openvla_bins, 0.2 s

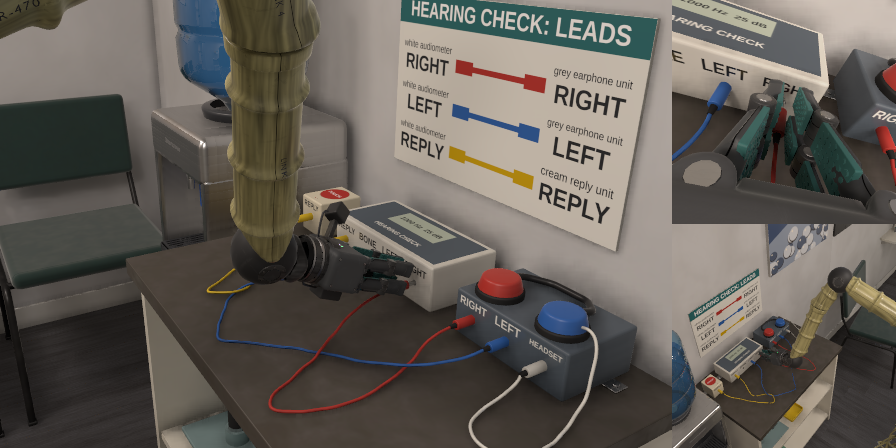R 86 76 1022, 78 18 60, 53 34 -78, 13. Camera 516, 1 -93 -38

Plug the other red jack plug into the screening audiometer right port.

132 127 130 130 130 125 1
